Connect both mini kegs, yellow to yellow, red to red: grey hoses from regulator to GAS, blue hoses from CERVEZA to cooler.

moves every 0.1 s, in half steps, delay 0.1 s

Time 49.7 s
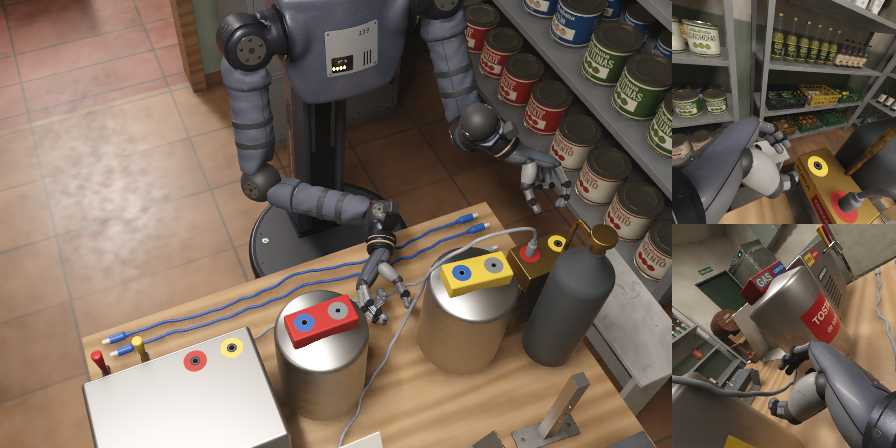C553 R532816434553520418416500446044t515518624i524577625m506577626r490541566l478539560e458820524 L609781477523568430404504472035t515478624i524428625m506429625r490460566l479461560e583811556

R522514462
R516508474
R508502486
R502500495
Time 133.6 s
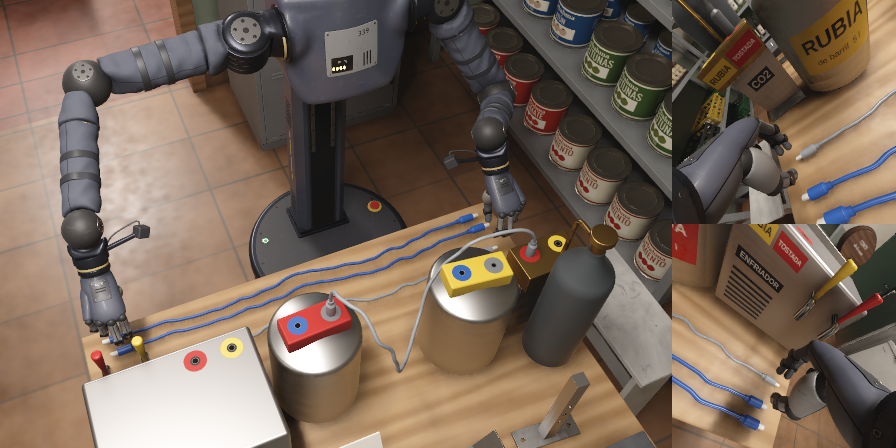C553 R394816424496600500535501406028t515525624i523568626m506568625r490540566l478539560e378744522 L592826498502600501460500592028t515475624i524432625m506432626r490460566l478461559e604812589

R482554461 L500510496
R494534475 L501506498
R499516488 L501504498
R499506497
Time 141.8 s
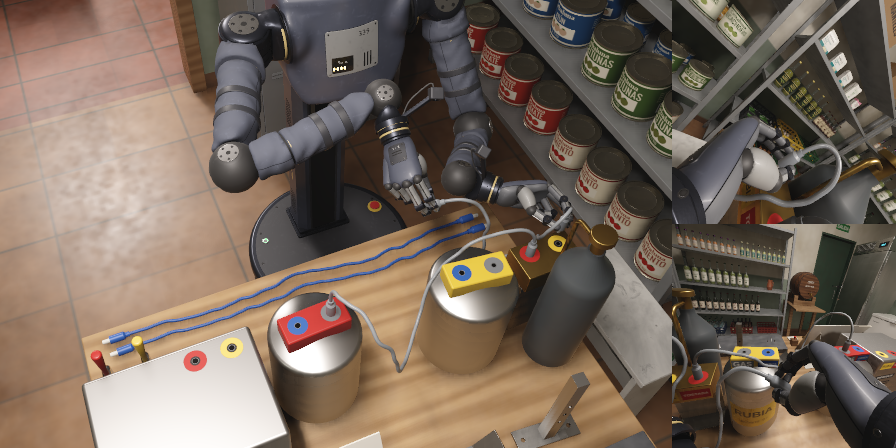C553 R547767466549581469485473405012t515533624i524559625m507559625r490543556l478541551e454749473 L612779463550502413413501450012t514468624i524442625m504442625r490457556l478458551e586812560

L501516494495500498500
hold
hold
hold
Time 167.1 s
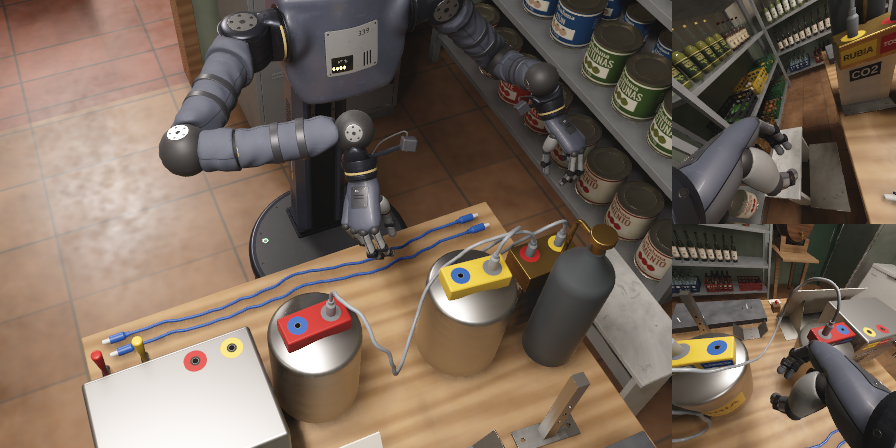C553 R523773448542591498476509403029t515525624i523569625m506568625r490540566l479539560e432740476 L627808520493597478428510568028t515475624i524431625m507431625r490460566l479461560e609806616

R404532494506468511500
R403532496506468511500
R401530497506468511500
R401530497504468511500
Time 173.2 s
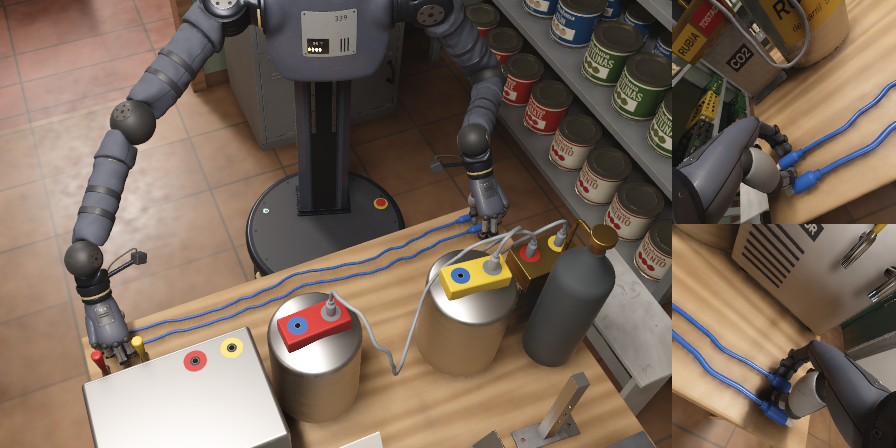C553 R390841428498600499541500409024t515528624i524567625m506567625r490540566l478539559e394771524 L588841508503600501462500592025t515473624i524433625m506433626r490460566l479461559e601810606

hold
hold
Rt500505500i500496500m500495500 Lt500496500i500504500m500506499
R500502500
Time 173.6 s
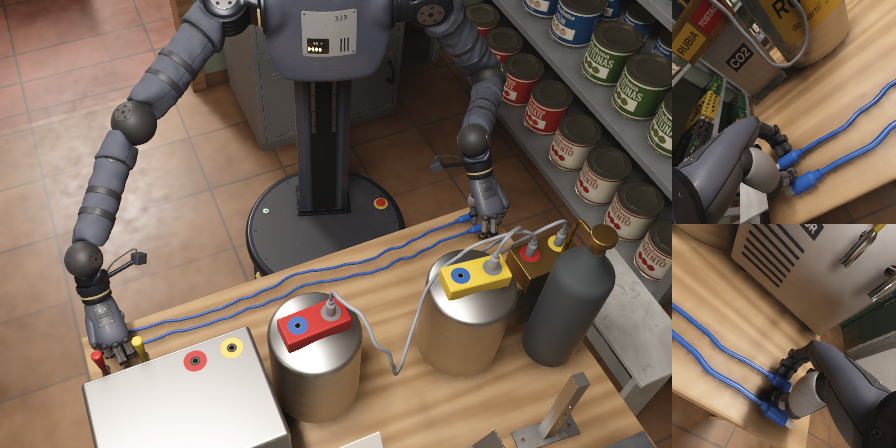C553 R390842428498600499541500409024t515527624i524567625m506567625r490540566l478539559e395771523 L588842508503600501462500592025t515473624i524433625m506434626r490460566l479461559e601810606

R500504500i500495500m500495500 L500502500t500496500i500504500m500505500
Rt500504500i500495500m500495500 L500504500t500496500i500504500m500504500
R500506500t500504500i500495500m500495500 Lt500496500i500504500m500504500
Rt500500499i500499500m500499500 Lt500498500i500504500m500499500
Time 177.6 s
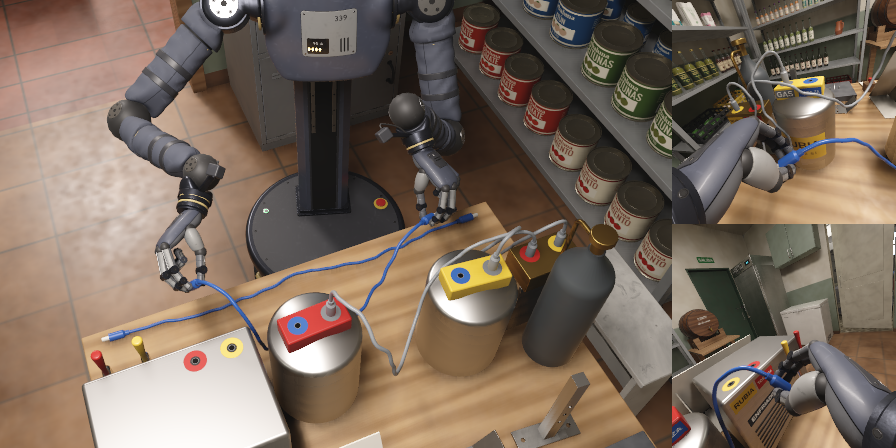C553 R437776427538548421418477447012t515533624i524560625m506560625r490543556l478542551e387783538 L549790476490589455423522560012t515468624i524441625m506441625r490457556l478458551e569814556

R528464473489526475500 L488464479485488500500
R525468469489526475500 L494470480487490501500
R523474469489526475500 L499480482488492501500
R520480470490524478500 L502490486493494501500
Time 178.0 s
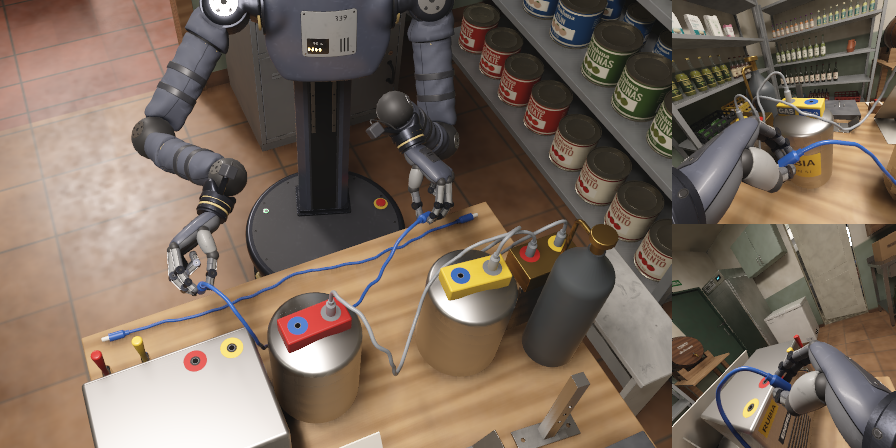C553 R442769420528535411407489466012t515533624i524560625m506560625r490543556l478542551e401787528 L547783471494583445419528551012t515468624i524441625m506441625r490457556l478458551e564812550

R516488474490520482500 L502496490496496500500
R508492482492514488500 L503498493496498500500t502473489i497514494
R502498490497508492500 L502498496497498501500
R500498496498504495500 L501500498
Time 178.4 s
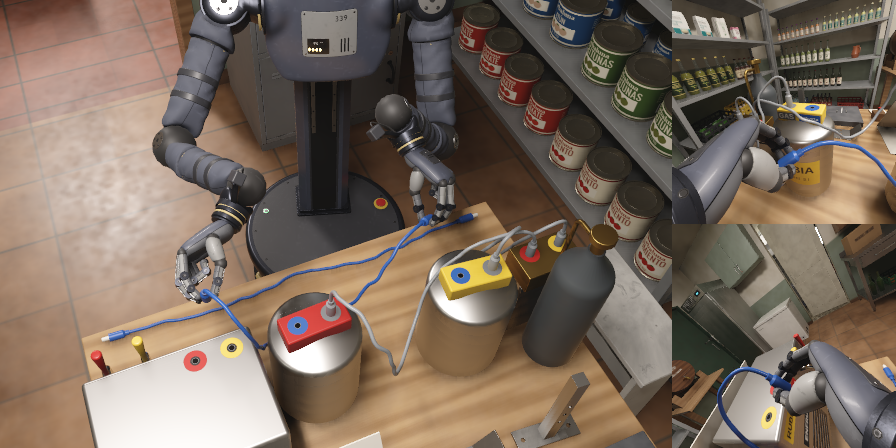C553 R444766415520527406402499479012t515533624i524560625m506560625r490543556l478542551e413788522 L548782469496581442417530547012t515468624i523441625m506441625r490457556l478458551e563811549

hold
hold
hold
hold
R509504489494500499500
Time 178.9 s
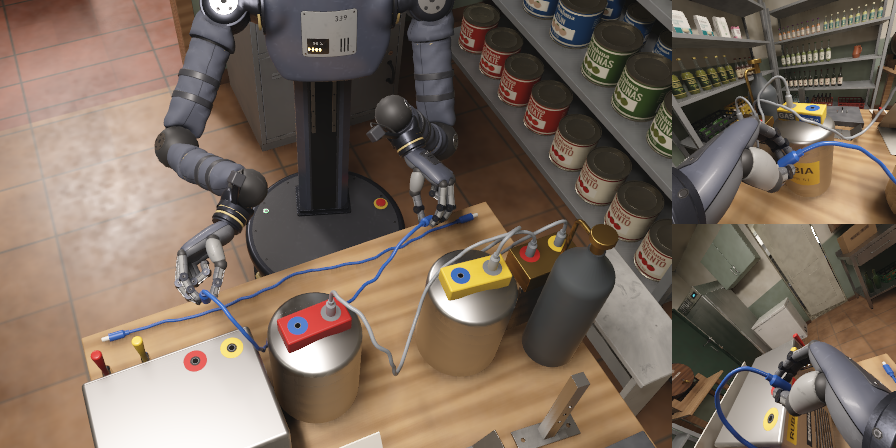C553 R444766415519526405402500480012t515533624i524560625m506560625r490543556l478542551e415788522 L548782468496581442417529547012t514468624i523441625m506441625r490457556l478458551e563811549

R520510476490500498500e517498492
R528512462486500498500
R534510454482500496500
R537516451480500495500
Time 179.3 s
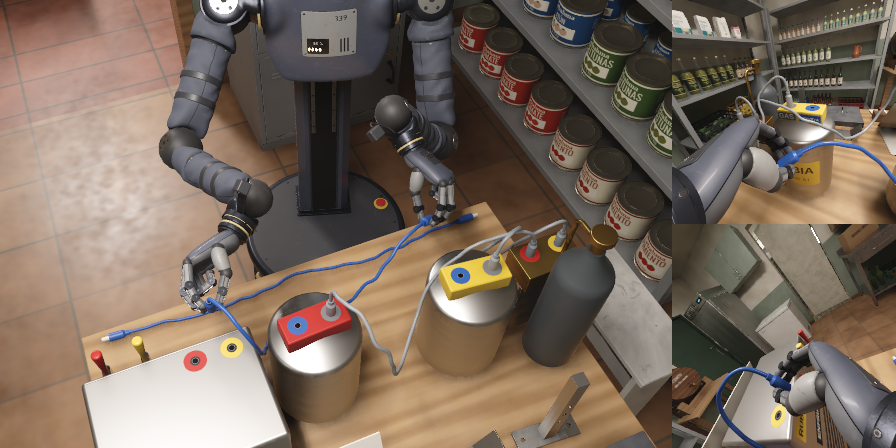C553 R448767410520519404402500480012t515533624i524560625m506560625r490543556l478542551e418788520 L548782469496581442417529547012t514468624i523441625m506441625r490457556l478458551e563811549

R534518454480500495500
R523522469485500495500
R514522484490500498500
R505518494495500498500e518510504
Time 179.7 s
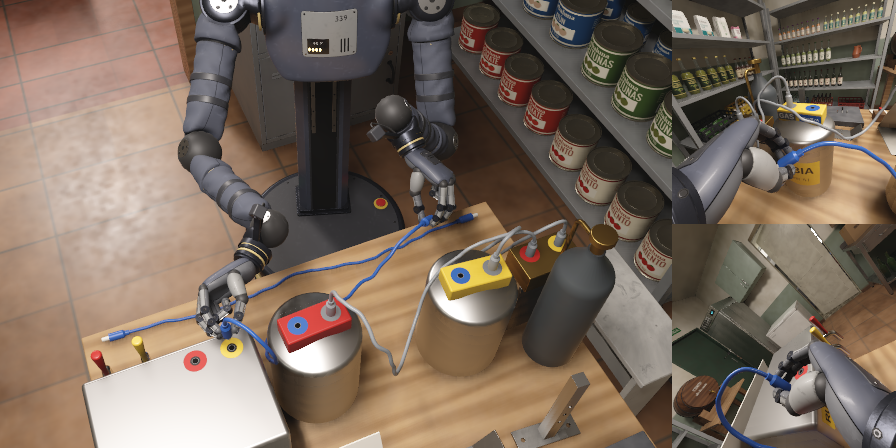C553 R455771400520506402402500480012t515533624i524560625m506560625r490543556l478542551e429787517 L548782468496581442417529547012t514468624i523441625m506441625r490457556l478458551e563811549

R501512498e515512507
Re506508505
hold
hold
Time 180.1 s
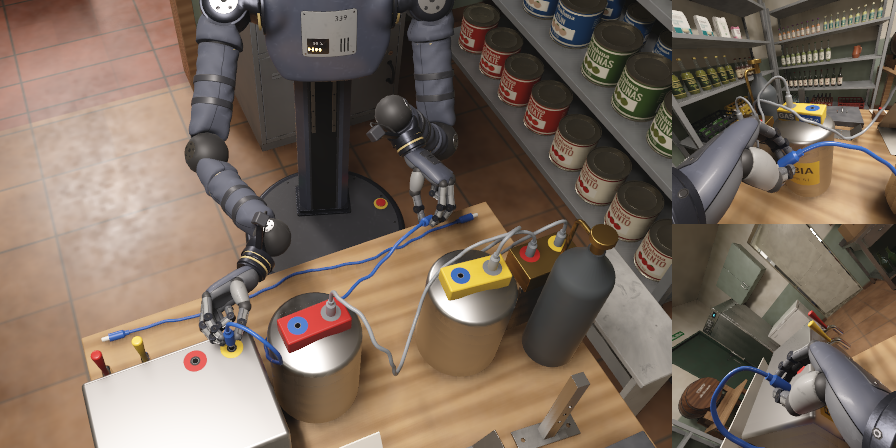C553 R455773399520503402402500480012t515533624i524560625m506560625r490543556l478542551e431789518 L548782469496581442417529547012t514468624i523441625m506441625r490457556l478458551e563811549

hold
R500502500
R500508500
R500510500
R500510500
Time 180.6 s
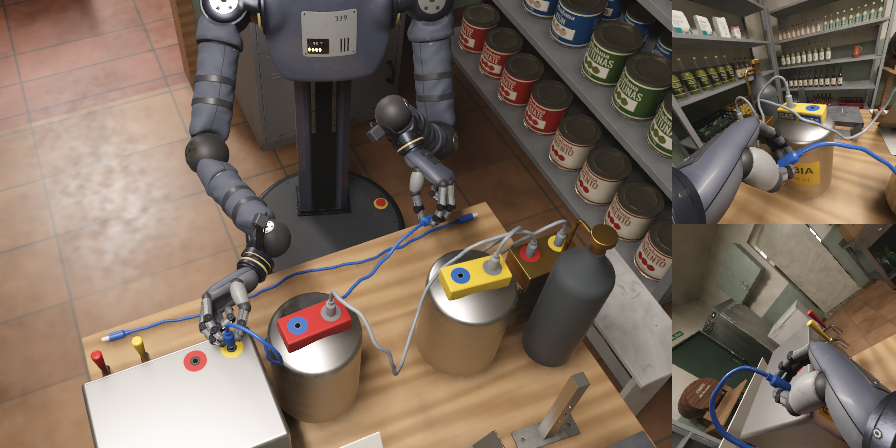C553 R455775399520503402402501480012t515533624i524560625m506560625r490543556l478542551e431789518 L548782469496581442417529547012t514468624i523441625m506441625r490457556l478458551e563811549

R502508501
R504508502
R504506502
R499508502
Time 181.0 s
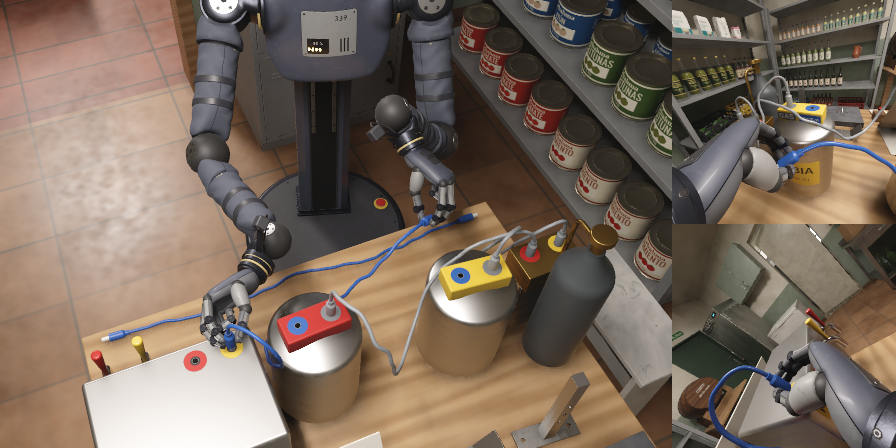C553 R455776399520503402402500480012t515533624i524560625m506560625r490543556l478542551e432790518 L548782469496581442417529547012t514468624i523441625m506441625r490457556l478458551e563811549

R497510501
R499510497
R500510496
R502510496
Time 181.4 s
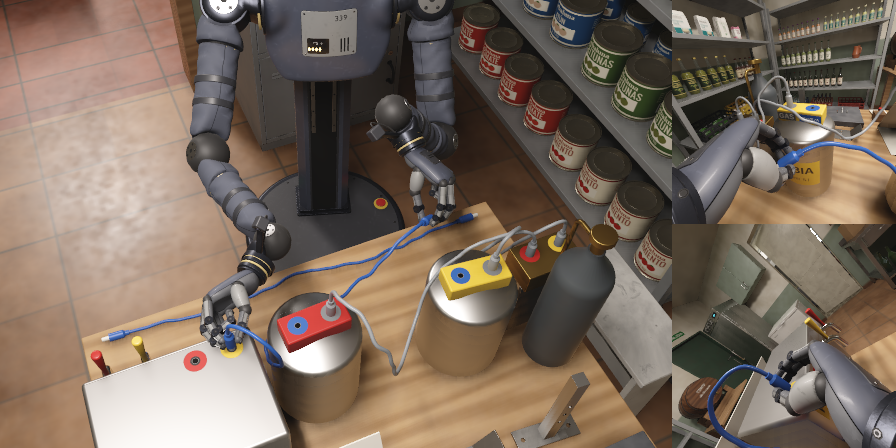C553 R455776399520502402402500480012t515533624i524560625m506560625r490543556l478542551e432790518 L548782469496581442417529547012t514468624i523441625m506441625r490457556l478458551e563811549

L501500498
R503512499
hold
R501512498
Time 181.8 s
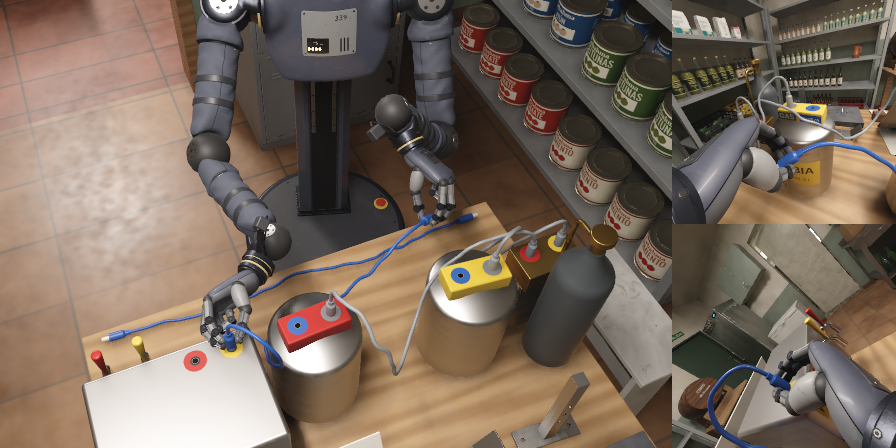C553 R455776399520502402402500480012t515533624i524560625m506560625r490543556l478542551e432790518 L548782469496581442417529547012t514468624i523441625m506441625r490457556l478458551e563811549

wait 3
R500512500
hold
R500514500
hold
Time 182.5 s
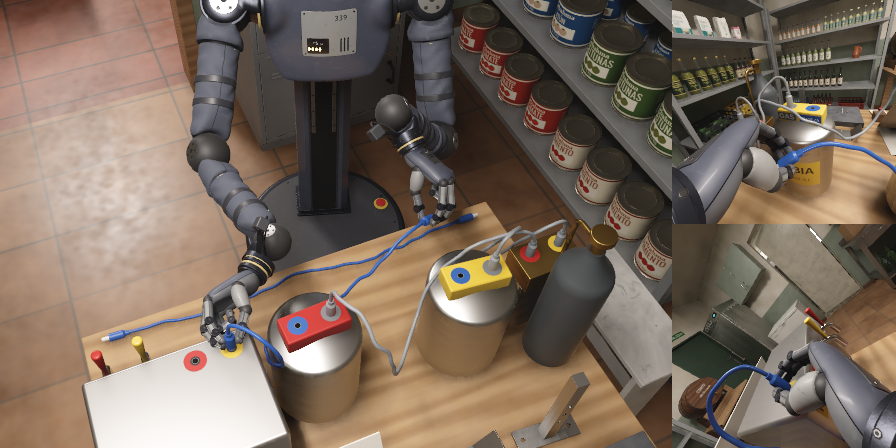C553 R455777399520503402402500480012t515533624i524560625m506560625r490543556l478542551e432790518 L548782469496581442417529547012t514468624i523441625m506441625r490457556l478458551e563811549

hold
R502510501
R502512501
hold
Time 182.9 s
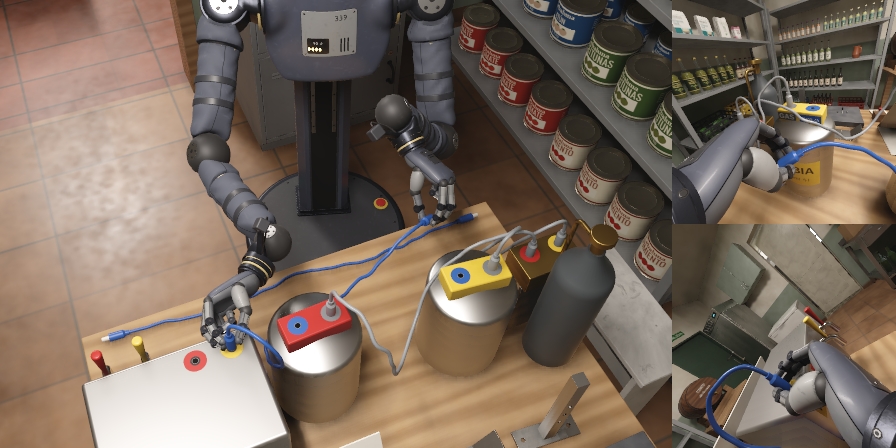C553 R455777399520502402402500480012t515534624i524560625m506560625r490543556l478542551e432790518 L548782469496581442417529547012t514468624i523441625m506441625r490457556l478458551e563811549

Rt502526489m499486493
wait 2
R500500500t501513496i499493498m500492497
R500490500t501500500i500499500m501500500
R500488500t500499500i500502500m500501500
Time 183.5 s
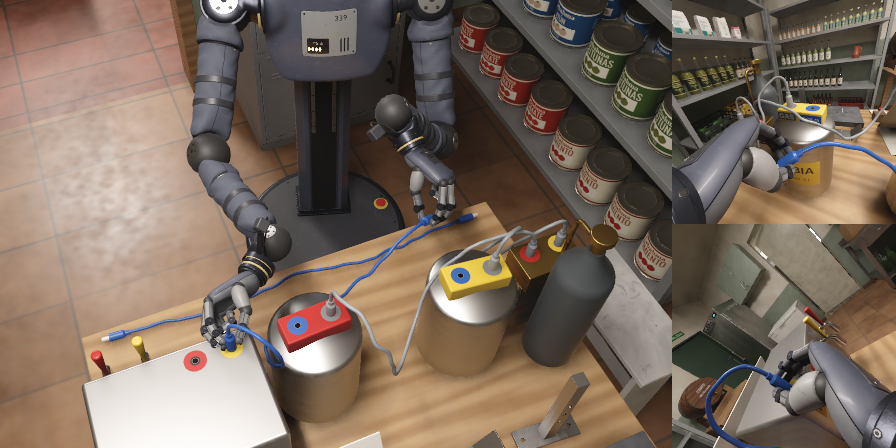C553 R455777399520503402402500480012t515533624i524560625m506561625r490543556l478542551e432790518 L548782469496581442417529547012t514468624i523441625m506441625r490457556l478458551e563811549

R500488500502500501500t501498500i500503500m500503500
R501488503508498501500t501498500i500504500m499504500
R500488500518500504500
R498486499526500505500t500498500m500502500r500499502l500499501
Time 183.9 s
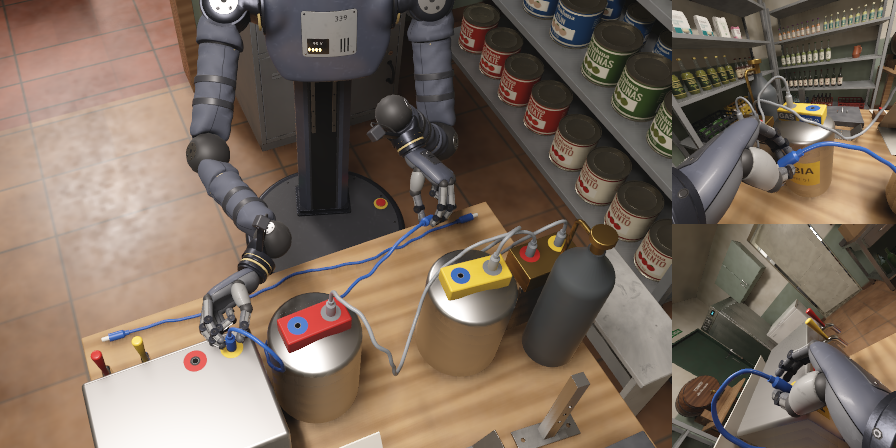C553 R456775399521506402402500479018t515530624i524563625m506564626r490543556l478542551e432790518 L548782469496581442417529547012t514468624i523441625m506441625r490457556l478458551e563811549

R501482498532500508500r500498504l500499503
R501482498535500509500r500497505l501498506
R501482498538500508500r500499506
R501482498538500508500i499501500l500500502e511454474
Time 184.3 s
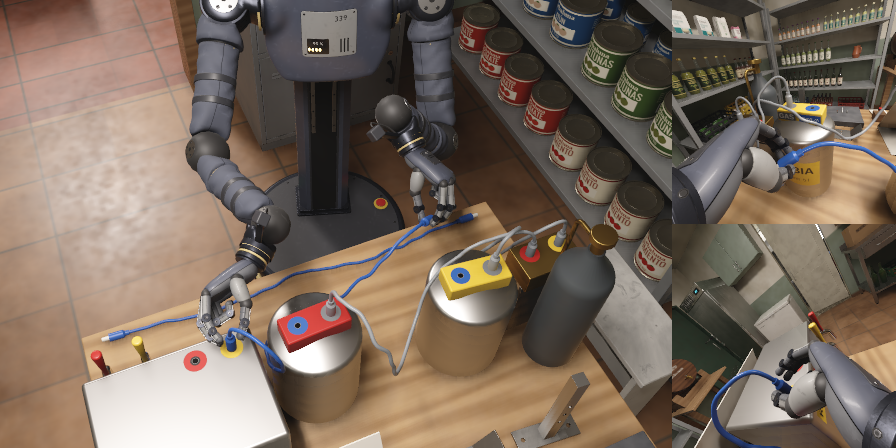C553 R455773399520529406402500480022t515529624i524565625m506566626r490541559l478540554e433785515 L548782469496581442417529547012t514468624i523441625m506441625r490457556l478458551e563811549

R502482496536500507500r500501503l500500502
R502484496536500507500r500500502
R503486497536500507500r500500502
R502488496535500509500l500500502
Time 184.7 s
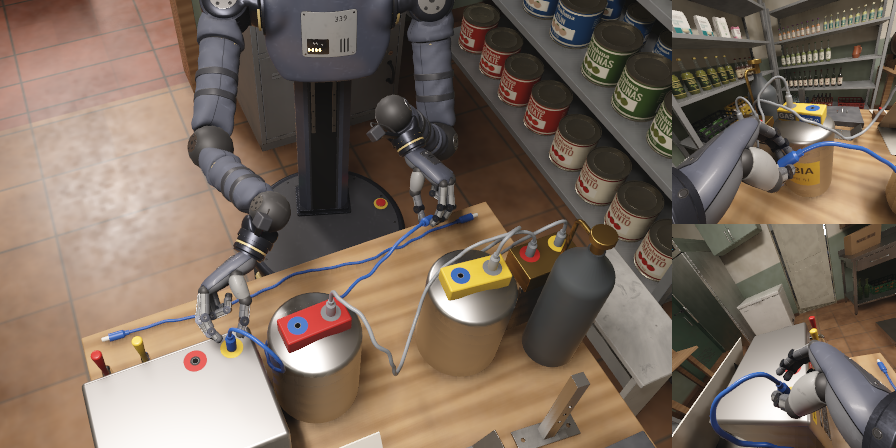C553 R456770399518554418402501479022t515528624i523566625m506566626r490541564l478539557e437774509 L548782469496581442417529547012t514468624i523441625m506441625r490457556l478458551e563811549

R502490496535500509500r500499501
R501494498530500507500r500499501
R501498498524500504500l501500501
R500500500516500503500
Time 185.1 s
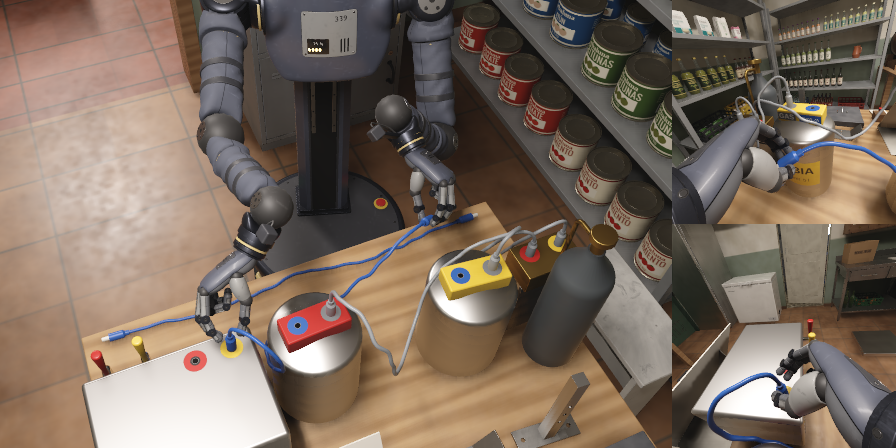C553 R456769398514574434402500479022t515528624i523566625m506566626r490540566l478539559e444761505 L548782469496581442417529547012t514468624i523441625m506441625r490457556l478458551e563811549

R500498500508500501500
hold
hold
hold
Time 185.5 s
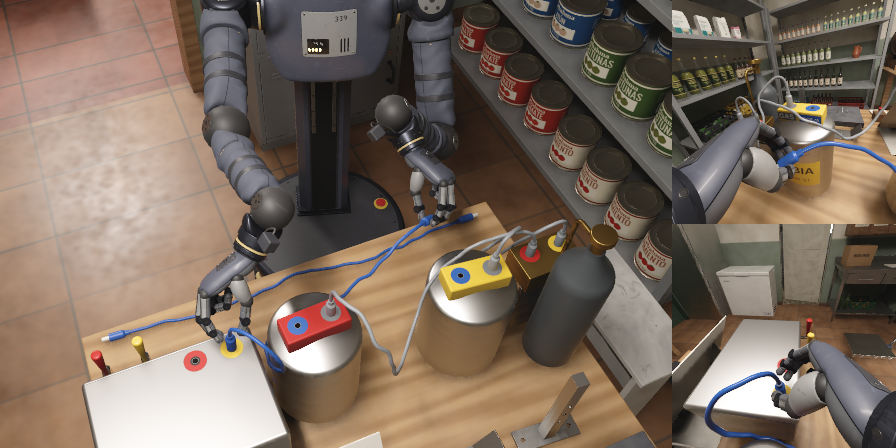C553 R456769399513579441402501479022t515528624i523566625m506566626r490540566l479539560e447756505 L548782469496581442417529547012t514468624i523441625m506441625r490457556l478458551e563811549

R500506500t500504500i500496500m500494499
R501510498
R501508498i500496500m500494500
Rt500503500i500495500m500498500
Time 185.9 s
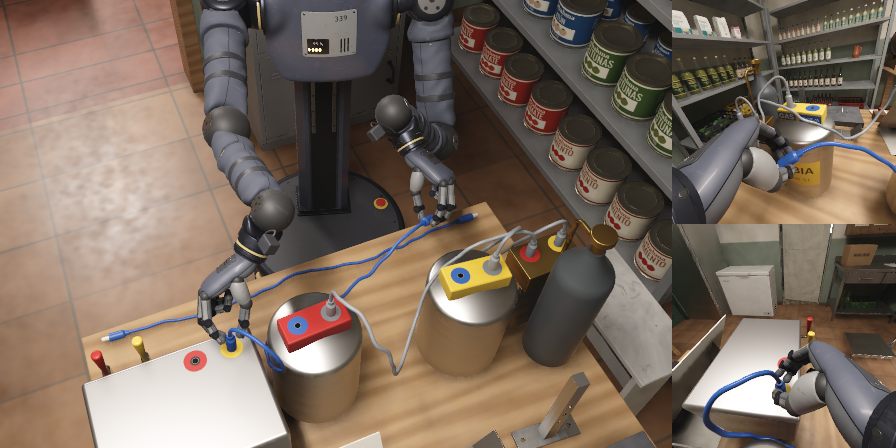C553 R456771398513579440402501479015t515532624i523563625m506561625r490540566l479539560e447757505 L548782469496581442417529547012t514468624i523441625m506441625r490457556l478458551e563811549

Rt500503500m500501500
Rt500503500i500495500
Rt500503500i500495500
Rt500504500i500495500
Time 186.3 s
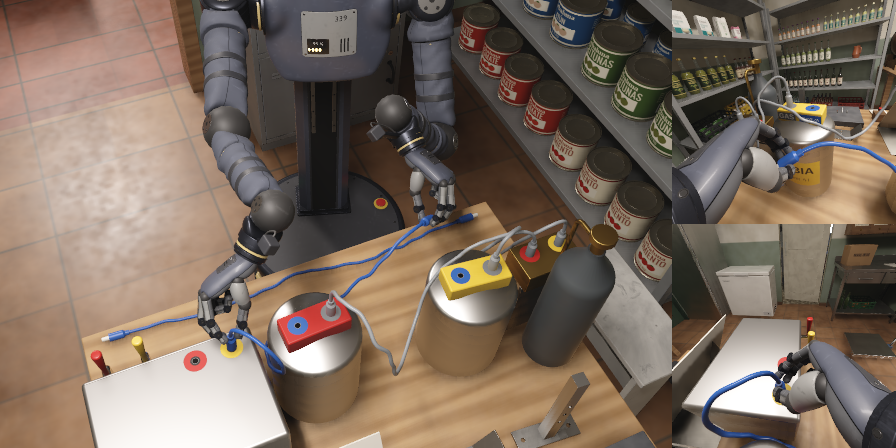C553 R456771398513579440402501479010t515535624i523558626m506561625r490540566l479539560e447757505 L548782469496581442417529547012t514468624i523441625m506441625r490457556l478458551e563811549

Rt500507498i499496499m500496499l500500499
Rt503526489i497487494m499487494r500501498l500500498
Rt506541476i495478488m499480489r500500497l500500497
Rt507544472i495475487m498477487r500500497
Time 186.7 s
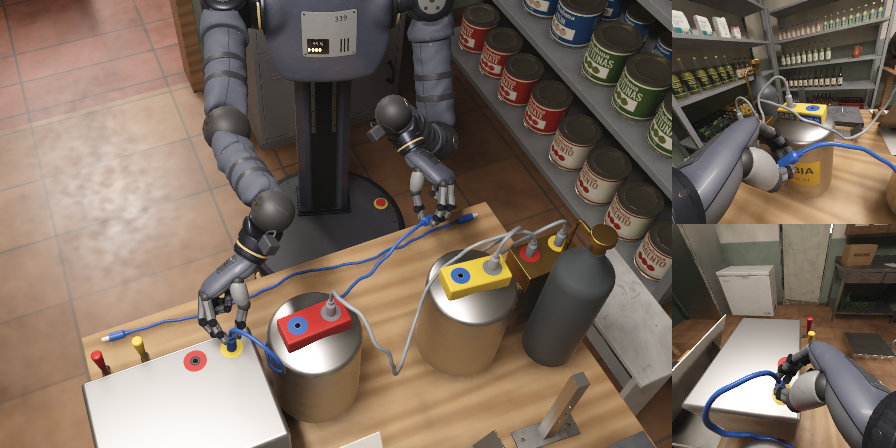C553 R456771398513579440402501479005t514538624i523556625m506560625r490540565l479539558e447757505 L548782469496581442417529547012t514468624i523441625m506441625r490457556l478458551e563811549

Rt506536479i496480490m501481490r500500497l501501497
R502500501500500500500t507533482i495481491m504482491r500500497
Rt508537478i495478489m499477488r500500497l501501498
Rt510540474i494475487m495475486r500500497l500500498
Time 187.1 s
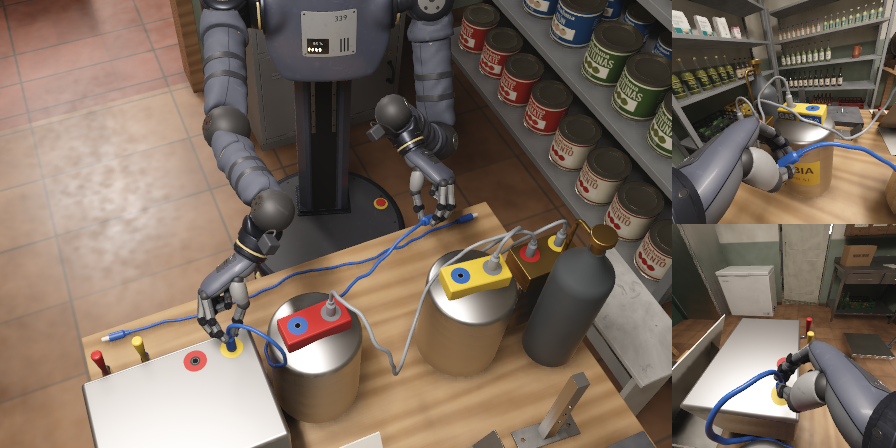C553 R456771399513579441402500480002t511541622i525555625m509561626r490540561l479540555e447757505 L548782469496581442417529547012t514468624i523441625m506441625r490457556l478458551e563811549

Rt511542472i493476487m497473485l500500498
Rr500501497l500500498
Rl500501498
hold
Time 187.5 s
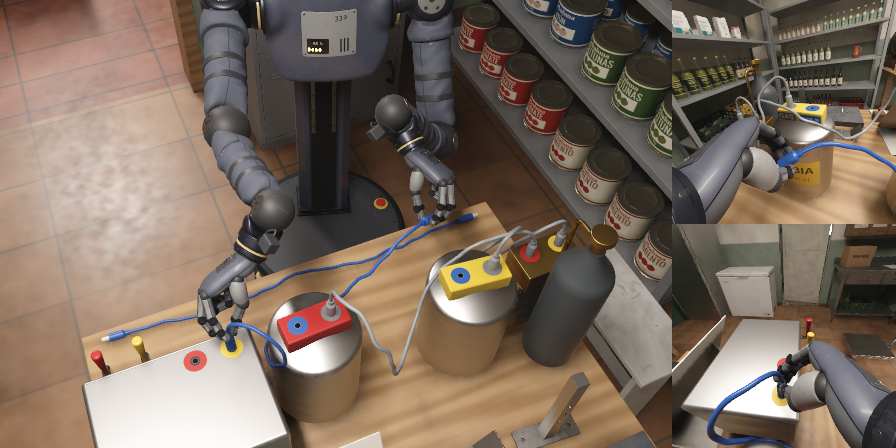C553 R456770398512579440402500480000t509543621i524553625m506562626r490541558l479541553e447757505 L548782469496581442417529547012t514468624i523441625m506441625r490457556l478458551e563811549

R503510499
R502518496i494476487m499472484r499501499l500501499
R502528495
R503536493
R501544492t513539475i494478488m498473485r500502499
